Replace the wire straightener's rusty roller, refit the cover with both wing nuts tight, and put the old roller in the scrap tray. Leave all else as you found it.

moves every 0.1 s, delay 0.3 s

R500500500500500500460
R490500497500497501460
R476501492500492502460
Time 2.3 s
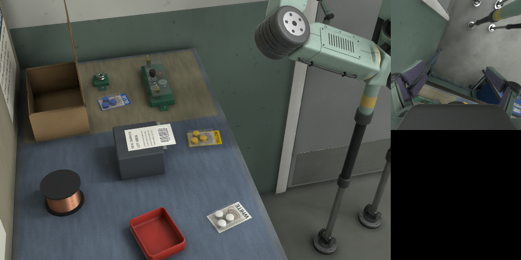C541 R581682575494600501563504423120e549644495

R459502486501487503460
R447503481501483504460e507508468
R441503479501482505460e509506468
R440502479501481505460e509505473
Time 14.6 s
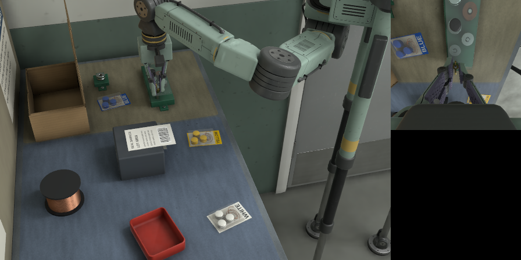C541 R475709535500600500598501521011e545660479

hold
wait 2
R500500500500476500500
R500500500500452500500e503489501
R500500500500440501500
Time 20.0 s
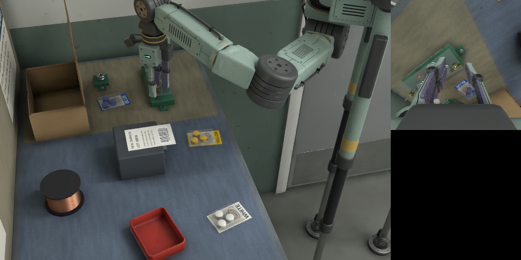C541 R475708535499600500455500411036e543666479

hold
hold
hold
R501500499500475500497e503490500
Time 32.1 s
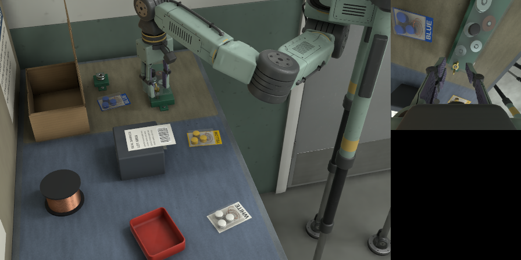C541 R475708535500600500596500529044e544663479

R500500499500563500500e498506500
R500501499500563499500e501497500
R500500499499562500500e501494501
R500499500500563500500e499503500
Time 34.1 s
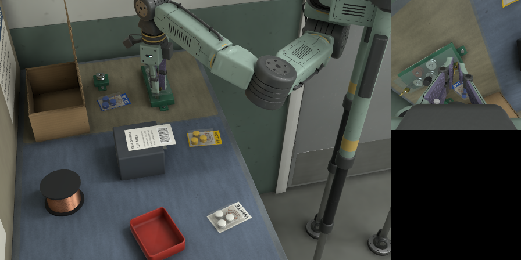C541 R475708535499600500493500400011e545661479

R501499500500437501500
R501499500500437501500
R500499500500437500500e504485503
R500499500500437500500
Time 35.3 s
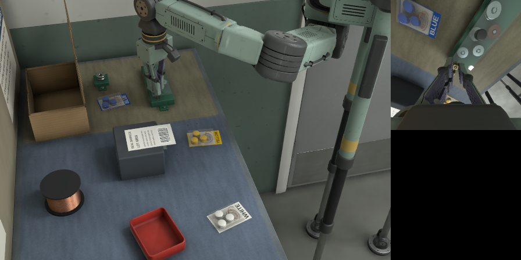C541 R475708535500600500541500591011e547650481

R500499499499437500500e499502500
R500499499500438500500
R500499499500437500500e501497501
R500499499499436500500e499501500
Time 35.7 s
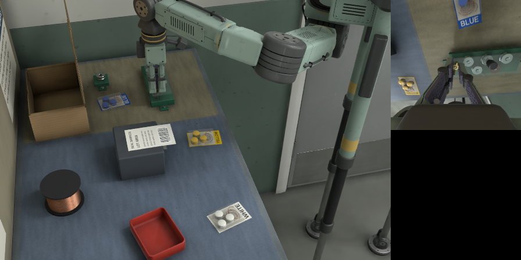C541 R474708535500600500466500594011e547651481

R500499499499436500500
R501499499500438501500e501499500
R501499499500437501500e502498500
R501499499500441500500
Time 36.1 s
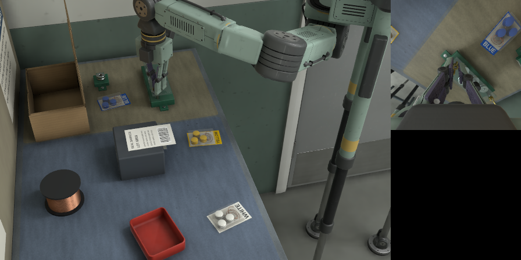C541 R474708535500600500403500523011e547651481

R501499499500462500500
R501499499500485500500
hold
hold
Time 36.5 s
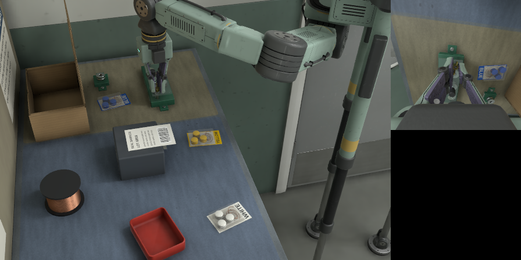C541 R474708535499600500412499452010e548649481

R501499499500525499533
R500499500500549499500e496513497
R501499500500562499500
R501500500500562500500e495516497
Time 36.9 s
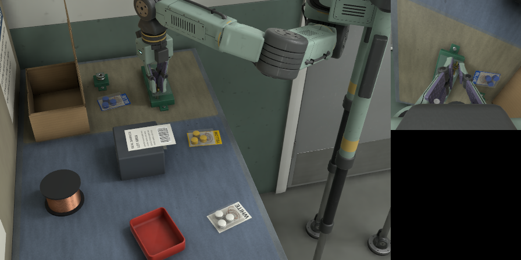C541 R474708535499600500414499448010e547650481

R500501501500563500500
R500501501500563500500e495516498
R500500500499562499500
R500500500499563499500e495512500
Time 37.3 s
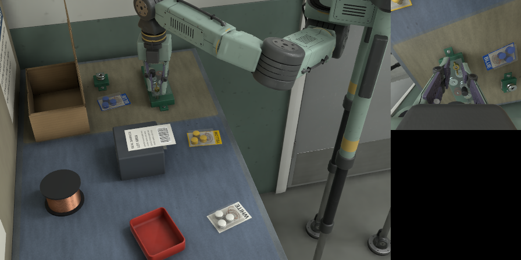C541 R475708535499600500409499541038e546657480

R500500500500563500500
R501500500500562500500e499507499
R500500500500561500500e502494500
R500500500499562499500e500495501
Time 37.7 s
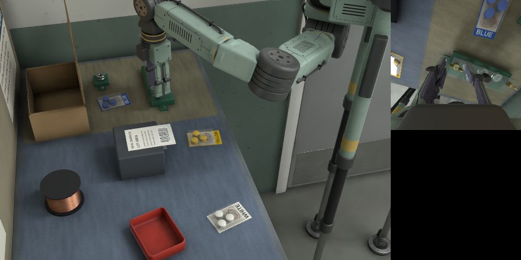C541 R475708535499600500475500597044e544663479

R500500500500562499500e499502500
R500501500500562499500e501497500
R500500499500563500500e501498500
R501499500500562500500e500505499
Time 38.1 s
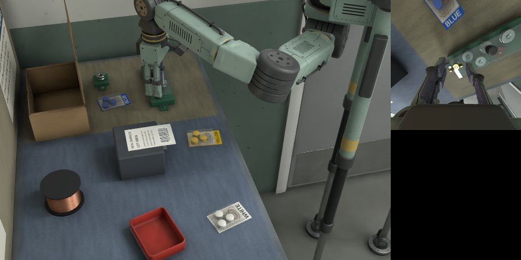C541 R475708535500600499548501588044e544663479

R501500500500562500500e500501500
R500500500500562500500e502495500
R500500499500562500500e500500500
R500500500500561499500e498505500
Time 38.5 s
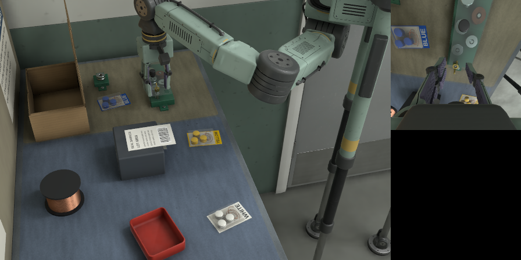C541 R475708535500600500600500507044e544663479

R499500500500561500500e500496501
R499500500500562500500e501497500
R500500499500562500500
R500501500500562500500e499503500
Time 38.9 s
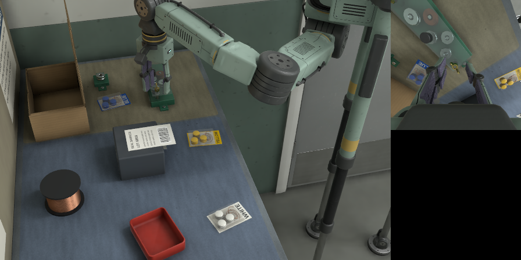C541 R475708535500600500568500427044e544663479

R499500500500562500500e501494501
R500499500499558500464
R500500500500539500500e499503500
R500501500500519500500
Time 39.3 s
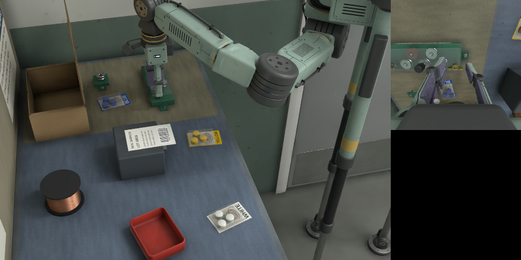C541 R475708535499600500487500401044e544662479

R500500499500506500500
R500499500
hold
hold
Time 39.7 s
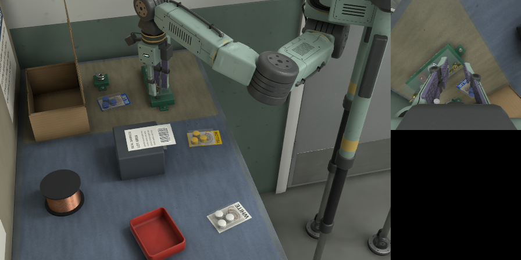C541 R475708535499600500452500412027e544663479

hold
hold
R501499499500477500497
R501499499500453500497e502490501
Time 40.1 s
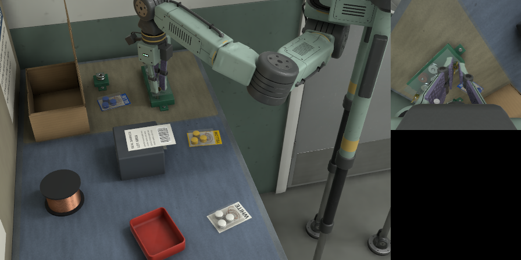C541 R474708535499600500452500413011e544663479

R501499499500441500497
R501499499500441500497e504484502
R501498499500441500497
R501498500500440500497e504483503
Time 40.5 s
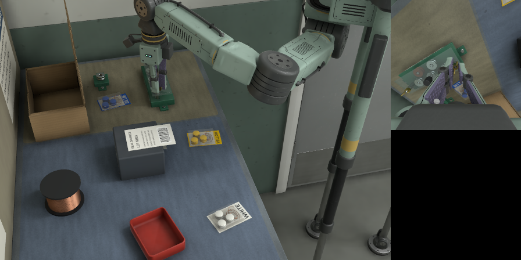C541 R475708535499600500501500400011e545661479

R501498500500439500504
R501498500500441500500e505481504
R501497500500440500500
R500497500500441500500e502489503
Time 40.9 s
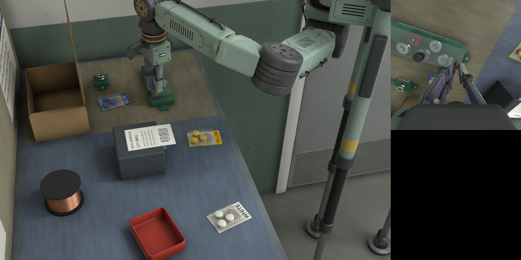C541 R475708535499600500567500426011e546655480

R500497500500440500500e500497501
R500497500499441501500
R500497499499441501500e500502499
R500496499500446501500
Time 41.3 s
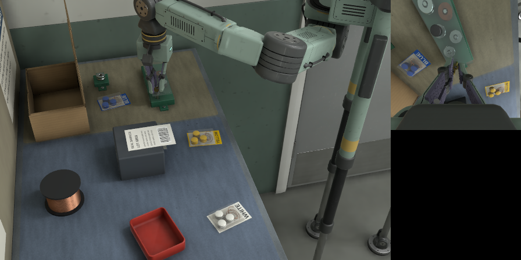C541 R475708535500600500600500500011e547651481

R500497500500464500500
hold
hold
R500500499500500500500
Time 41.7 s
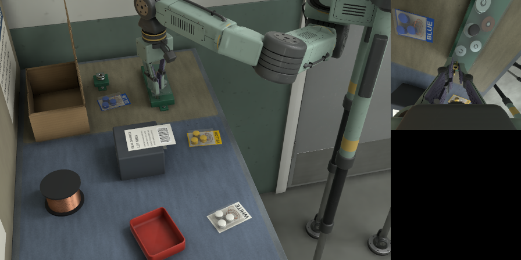C541 R475707535499600500570501571010e547650481

R501498499
R502489499500501500500
R506480497500505500500
R523482488500519500500e523496489
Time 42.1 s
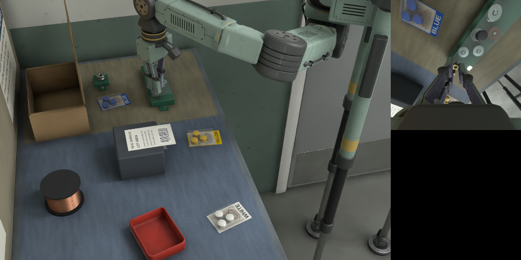C541 R475707535500600500566500575010e547650481

R541493478500534500500e539507478
R548508473500540499500e546519472
R545520475500538499500e542527475
R529536485500524499500e526528483
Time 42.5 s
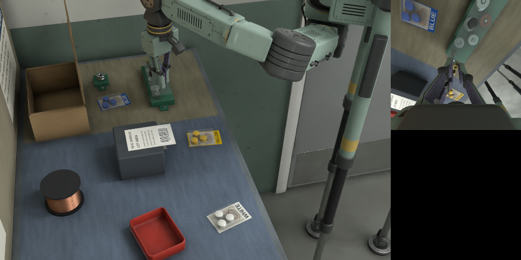C541 R486701529498600500586502551010e556649477

R510544495500509499500e508525491
R501539500e500518495
R500523501
R501510500
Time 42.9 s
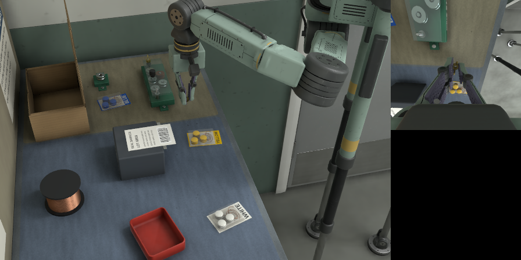C541 R496713524499600500597501524010e568660469

R500503500
hold
hold
R500501500500500500513
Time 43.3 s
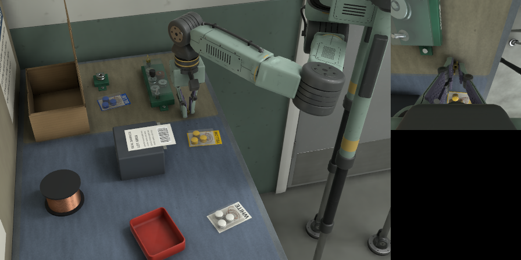C541 R496719524500600500597500524010e567663469

hold
hold
hold
hold
hold
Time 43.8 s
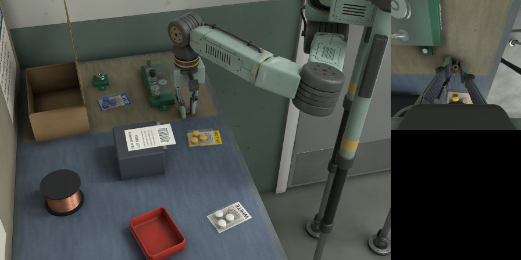C541 R496720524500600500597500524024e567663469

R500491500
R500475500
R498461504500505500500e497482505
R494454510500514500500e489479509
R488461520500528500516e476486512
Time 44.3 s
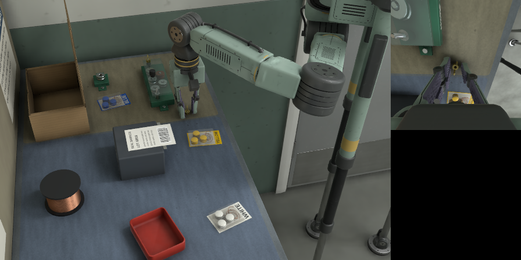C541 R496715524500600500597500524024e567661469

R481479532500543500500e462500514
R476495539500553499500e453509517
R475501541500556499500e457500521
R476501541500556500500e460494525
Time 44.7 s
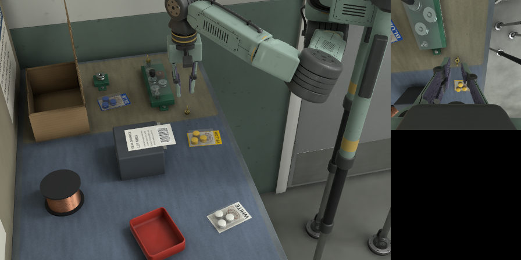C541 R491700532499600500599501487029e559656473

R476501541500556501500e461499526
R475500542500557501500e459507528
R476501541500556500500e462505530
R476500541500557500500e467496532
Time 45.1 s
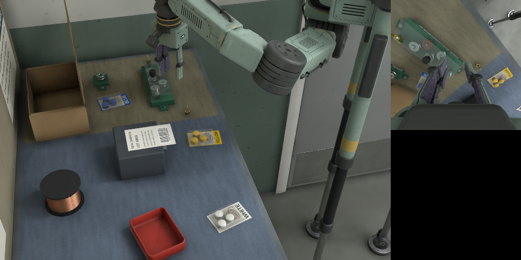C541 R482700546500600500568500426040e541656483

R476500540500556500500e470495533
R478502536500550501500e473502530
R484506527500538501500e479509522
R490506515500523500500e488509512
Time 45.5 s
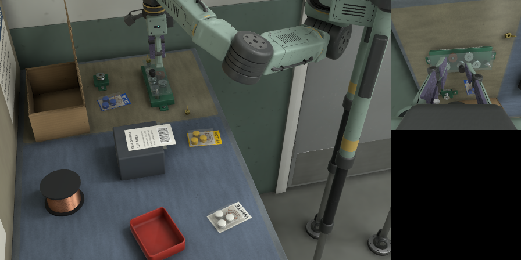C541 R471700565500600499484499401040e526656496

R496503506501510500500e496504504
hold
hold
hold
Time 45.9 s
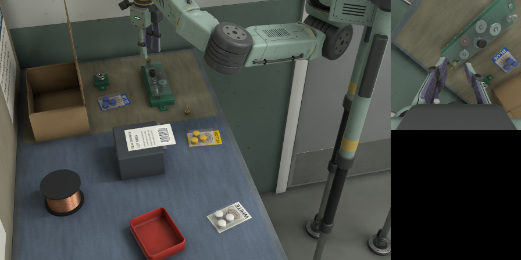C541 R466702573500600499449499414040e520659503

R499508500500508500490
R499516499500514500500
R499517500500512500500
R499512500500507500500
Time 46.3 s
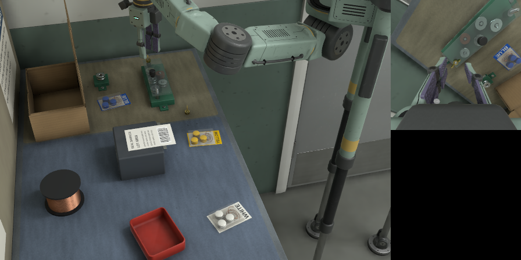C541 R466702573500600500448500415040e520660503

R500506500
hold
hold
R500500500500500500478
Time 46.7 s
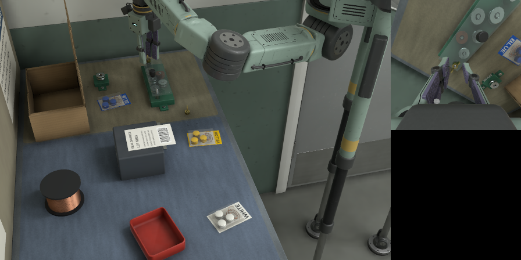C541 R466708573500600500436500424030e519664502

hold
hold
hold
hold
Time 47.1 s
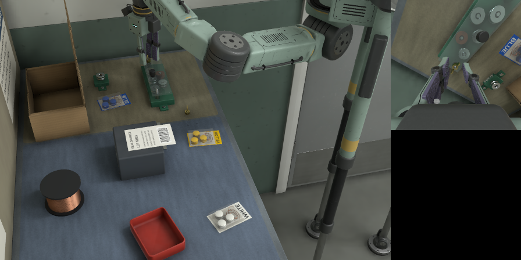C541 R466709573500600500435500424025e519664502

hold
hold
hold
R500499499500500500497
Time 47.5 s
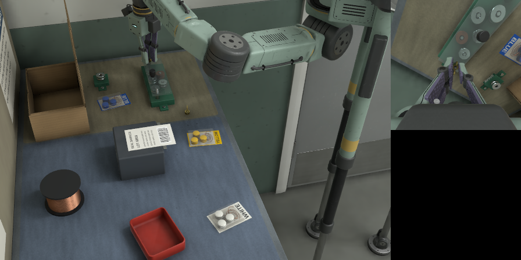C541 R466709573500600500435500424011e519664502

R500499499500500500497
R500499499500500500497
R500499499500500500497
R500499499500500500497
R500499499500500500497
R500499499500499500497
R500499499500499500497
R500499499500500500497
R500499499500500500497
R500499499500496500497
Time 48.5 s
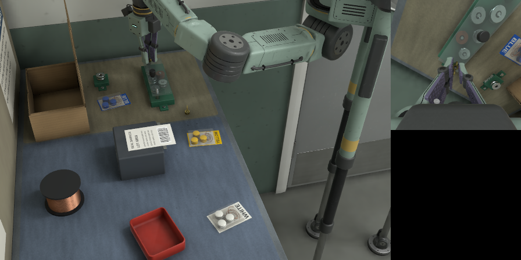C541 R466709573500600500436500423011e519664502

R500499499500476500497e502494499
R500499499500453500497e503488500
R500499499499441501497
R500499499499437501497e503487501
R500499499500437500497e504486500
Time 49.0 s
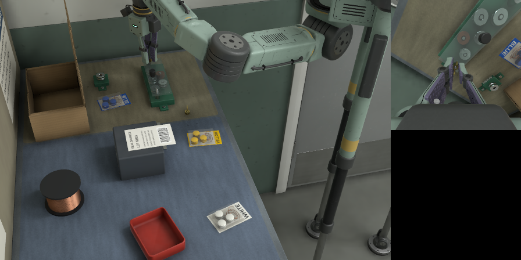C541 R466709573500600500463500407011e520662502

R500499499500437500497
R500499500500437501497e504486501
R500499500500437501500e505484501
R500499500500438501500
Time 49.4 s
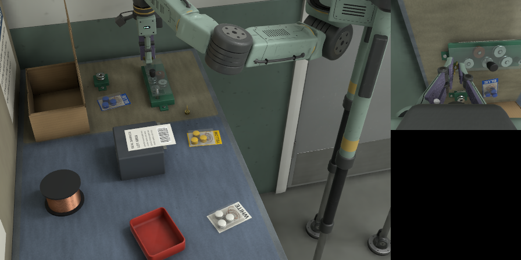C541 R466709573500600500538500408010e521657502

R500499500500437500500e504484503
R499499500500438500500e501496501
R499499500500438500500
R499499500500438501500
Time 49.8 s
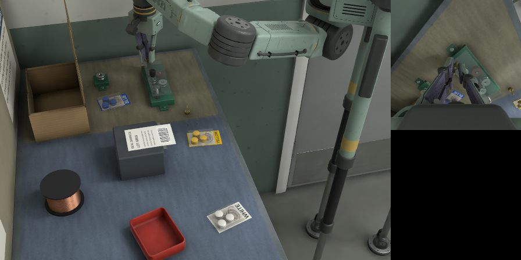C541 R466709573500600500596500471010e523651503

R499499500499438501500e500499501
R499499500499437500500
R499499499500437500500e499502500
R499499499500438501500
